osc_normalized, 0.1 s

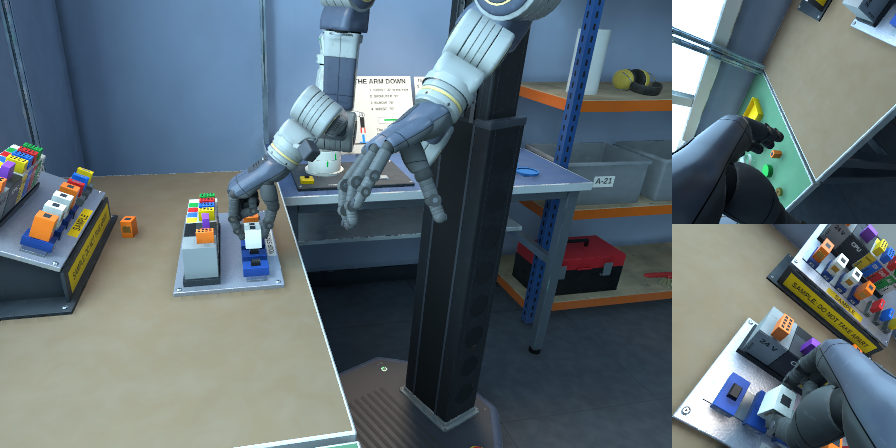R 393 -31 869, 1 0 -100, 93 -38 0, 11, tips 15 29 124, 15 65 125, 7 45 62, -10 42 56, -22 42 51. L 341 280 1003, 15 36 -92, -92 38 0, 96, tips 15 12 123, 21 -106 124, 4 -106 125, -13 -107 122, -28 -104 102. Base. Camera 727 716 1244, -52 -75 -40, -83 56 3

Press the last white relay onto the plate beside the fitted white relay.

[0.000, -0.002, -0.026, 0.000, 0.000, 0.000, 1.00, 0.000, 0.000, 0.000, 0.000, 0.000, 0.000, 0.000, 0.000, 0.000, 0.000, 0.000, 0.000, 0.000, 0.000, 0.000, 0.000, 0.000, 0.000, 0.000, 0.000, 0.000, -1.00, 0.000, 0.000, 0.000, 0.000, 0.000, 0.000, 0.000, 0.000, 0.000, 0.000, 0.000, 0.000, 0.000, 0.000, 0.000, 0.000, 0.000, 0.000]
